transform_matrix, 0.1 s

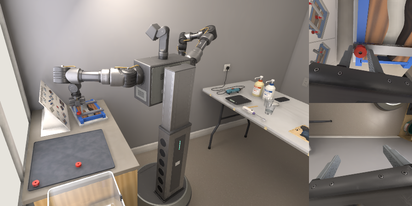R 365 -504 300, 0 0 -100, 0 100 0, 110. L 465 462 83, 0 0 -100, -25 -97 0, 37. Base. Camera -939 872 869, 69 -57 -45, -62 -78 4
right matrix: -1.000 0.000 0.000 0.365 0.000 1.000 0.000 -0.504 0.000 0.000 -1.000 0.300; gripper: 0.110
left matrix: 0.969 -0.247 -0.004 0.465 -0.247 -0.969 -0.002 0.462 -0.004 0.003 -1.000 0.083; gripper: 0.037
base: 0.000 0.000 0.000

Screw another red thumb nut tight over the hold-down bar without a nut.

right matrix: -1.000 0.000 0.000 0.364 0.000 1.000 0.000 -0.505 0.000 0.000 -1.000 0.299
left matrix: 0.950 0.312 -0.003 0.466 0.312 -0.950 -0.004 0.462 -0.004 0.003 -1.000 0.083
